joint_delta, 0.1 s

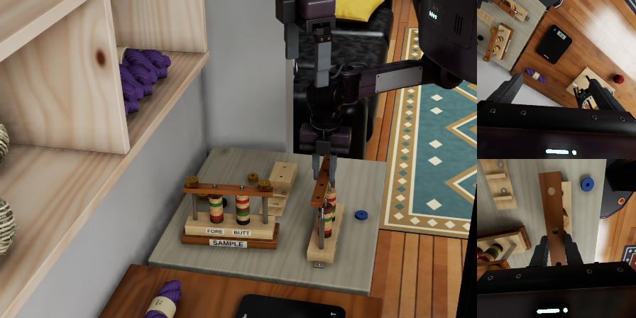R joints -22 -1 -8 119 -31 -98 -20, 324 -137 161, 0 0 -100, -85 53 0, 25. L joints 148 21 -133 89 -78 52 142, 504 176 586, 0 0 -100, 0 100 0, 110. Torso joints 930. Base. Camera 902 1121 1014, -25 -83 -50, -95 31 -4

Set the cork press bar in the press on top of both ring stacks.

R494519472498517513516475 L500499499499500500499500 B500500500
